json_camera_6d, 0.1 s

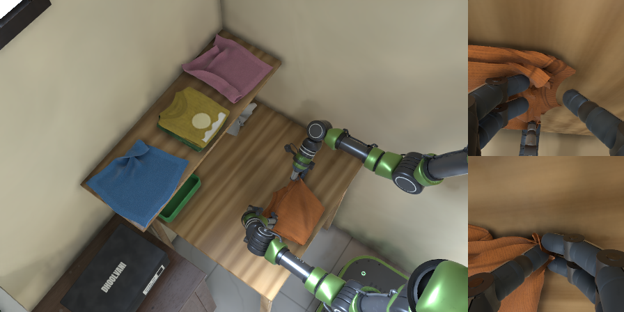R 243 77 1812, -4 54 84, 63 -64 44, 0, tips 0 -6 144, 12 5 145, -12 7 146. L 116 210 1744, 39 -11 91, -81 -51 29, 30, tips 0 24 146, 12 -23 147, -12 -23 147. Base. Camera 2493, -4 -44 -90
{"right": {"position": [0.243, 0.077, 1.812], "rotation": [-0.772, -0.552, 0.316, 0.635, -0.636, 0.439], "gripper": 0.000, "thumb": [0.000, -0.006, 0.144], "index": [0.012, 0.005, 0.145], "middle": [-0.012, 0.007, 0.146]}, "left": {"position": [0.116, 0.210, 1.744], "rotation": [-0.432, 0.856, 0.286, -0.814, -0.506, 0.286], "gripper": 0.030, "thumb": [0.000, 0.024, 0.146], "index": [0.012, -0.023, 0.147], "middle": [-0.012, -0.023, 0.147]}, "base": [0.000, 0.000, 0.000]}

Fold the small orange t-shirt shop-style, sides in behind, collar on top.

{"right": {"position": [0.243, 0.076, 1.812], "rotation": [-0.772, -0.552, 0.316, 0.635, -0.636, 0.439], "gripper": 0.030, "thumb": [0.000, -0.026, 0.145], "index": [0.012, 0.025, 0.147], "middle": [-0.012, 0.024, 0.147]}, "left": {"position": [0.116, 0.210, 1.744], "rotation": [-0.432, 0.855, 0.286, -0.814, -0.506, 0.286], "gripper": 0.030, "thumb": [0.000, 0.024, 0.146], "index": [0.012, -0.023, 0.146], "middle": [-0.012, -0.023, 0.147]}, "base": [0.000, 0.000, 0.000]}
